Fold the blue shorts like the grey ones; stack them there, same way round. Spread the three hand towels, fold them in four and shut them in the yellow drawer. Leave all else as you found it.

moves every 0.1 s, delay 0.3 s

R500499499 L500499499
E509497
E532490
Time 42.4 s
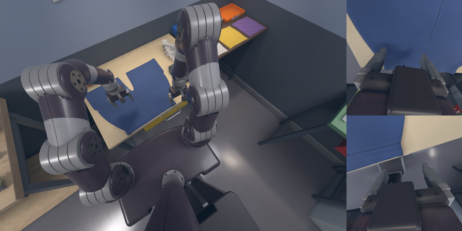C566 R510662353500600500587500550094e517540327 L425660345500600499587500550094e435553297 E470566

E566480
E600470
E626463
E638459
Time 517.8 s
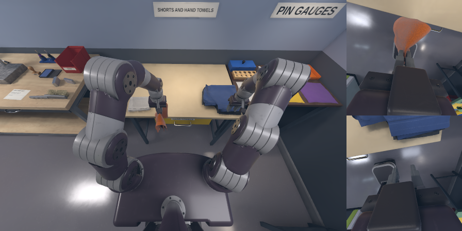C558 R600657363504600507600496500035e575550315 L481650354500600500600500500008e467543307 E500558

hold
B497500500
B487500499
B473500497
B465500496
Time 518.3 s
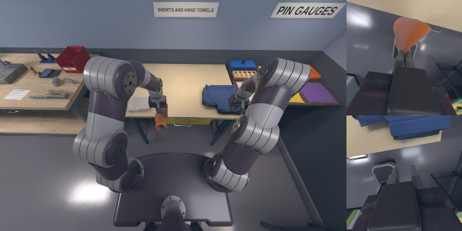C558 R600657362504600507600496500035e575550315 L481650354500600500600500500008e467543307 E500558

B469500497
B483500498
hold
hold
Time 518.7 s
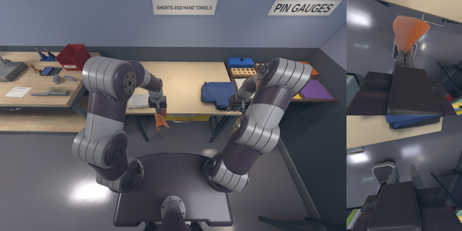C558 R600657362504600507600496500035e574550316 L481650353500600500600500500008e467543308 E500558

hold
hold
hold
hold
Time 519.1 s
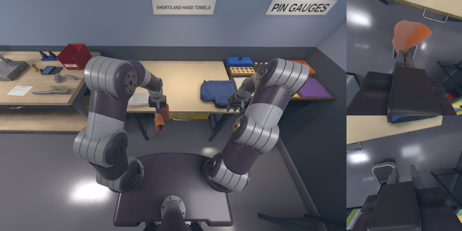C558 R599658362504600506600496500035e575550314 L481651354500600499600500500008e467543306 E500558

hold
hold
hold
hold
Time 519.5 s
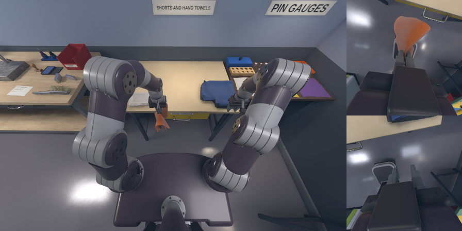C558 R600657363504600507600496500035e575550316 L481650354500600500600500500008e467543307 E500558

hold
hold
hold
hold
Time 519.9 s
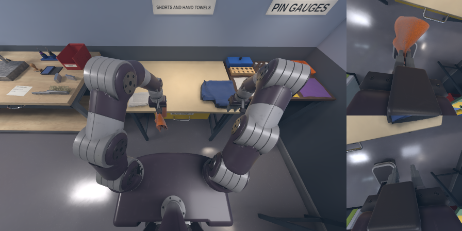C558 R599657362504600507600496500035e575550315 L481650354500600500600500500008e467543306 E500558

hold
hold
hold
hold
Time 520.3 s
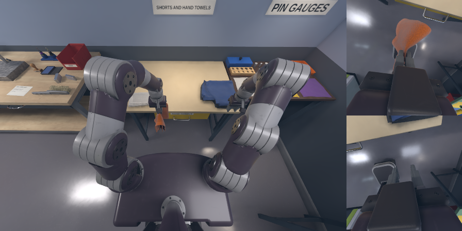C558 R599657362504600507600496500035e575550315 L481650354500600500600500500008e467543307 E500558

hold
hold
hold
R496501500500496500500 L499499499
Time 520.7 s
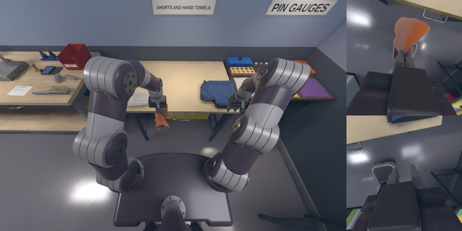C558 R600657363504600507600496500035e575550315 L481650354500600500600500500008e467543307 E500558

R493504501500492499503
R488507501501487499500 L498499499
R485509502501484499500 L498498498
R482510502501483498500 L497498498
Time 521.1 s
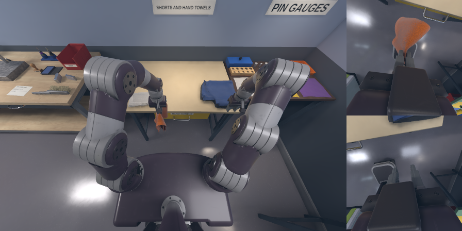C558 R599658363503600507600496504035e574550315 L481650354500600500600500500008e467543307 E500558

R481512502501482498500 L497498498
R480512502501482499500 L496499498
R479513501500483499503 L496499498
R478514501501483498500 L496499499
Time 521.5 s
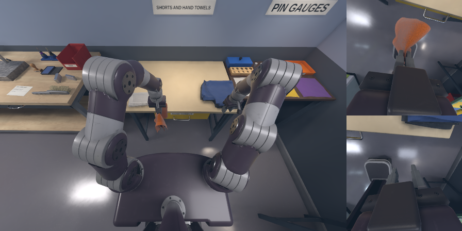C558 R593662364504600509596494526038e572552317 L480650354500600500600500500008e467543306 E500558

R477515501503483498500 L495499499
R475515500505484498500 L493499499
R473516498507484497500 L492499498
R470518496507484497500 L491499498
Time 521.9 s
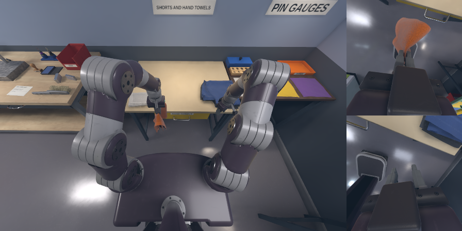C558 R584668365504599511586491550041e569554320 L479650353501600500600499500008e466543306 E500558

R469518496507484497500 L490499499
R472516496506486497500 L490499500
R477513495505489498500 L492499499
R479512496504491498500 L493499499
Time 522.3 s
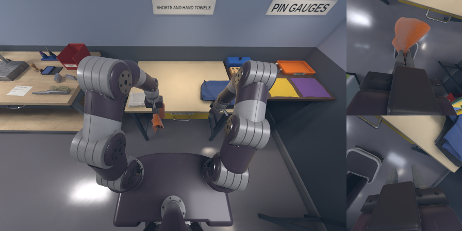C558 R573676365504598520572483568041e564556323 L476650353501600500600499500008e465542306 E500558

R475514496505489498500 L491499499501500500500
R470518496506486498500 L489499499
R466520498508484498500 L487499499
R466520500509485498500 L486499499
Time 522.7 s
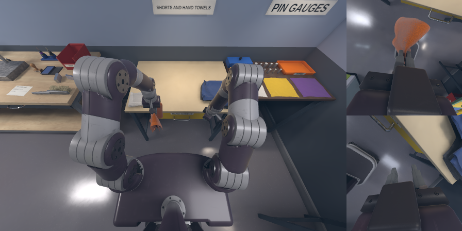C558 R563682363504596528559475577041e558560326 L473650353501600500600499500008e463542306 E500558

R467520501510486498500 L485499499
R467521501511486498500 L485499499
R467521502511486498500 L485499499
R466521503512486498500 L485499499
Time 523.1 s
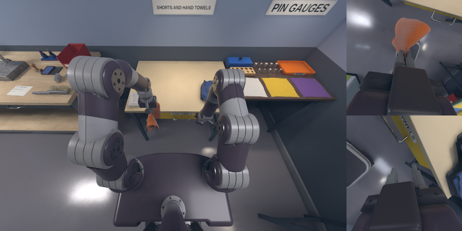C558 R550691363501592539540464584041e550567330 L467649353501600500600499500008e461542305 E500558

R468521504512487497500 L487499499
R469522505512489496500 L489499499
R472522508512491494500 L491499498
R474523512513493491500 L493500498
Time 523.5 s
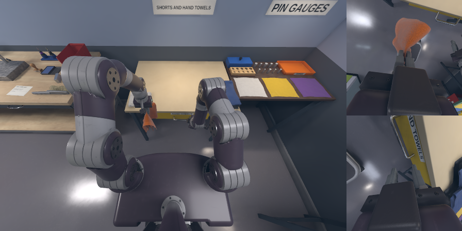C558 R536700364495585553521449584041e540580334 L461649353501600500600499500008e458541305 E500558

R478521512512495491500e482537461 L495499499e498500501
R483516511509497493500 L497499499
R489509506506498496500
hold
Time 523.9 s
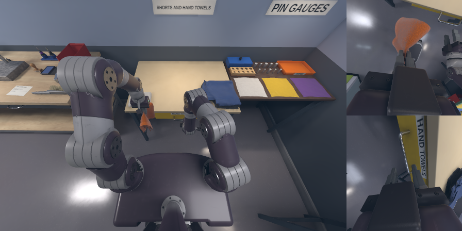C558 R525710368497575566505435575041e527595334 L457650353501600500600499500008e456541305 E500558

hold
R501500500500500500500
hold
hold
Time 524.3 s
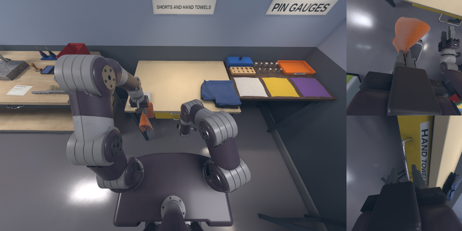C558 R522712371499571571500429571041e524603325 L457649353501600500600499500008e456540305 E500558

hold
R501499499 L502499499
L502499499
hold
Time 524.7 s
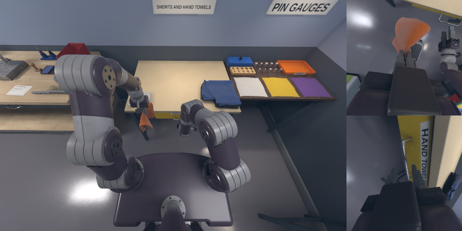C558 R522713371499571571500429571041e524603325 L457649353501600500600499500008e456540305 E500558

hold
hold
hold
hold
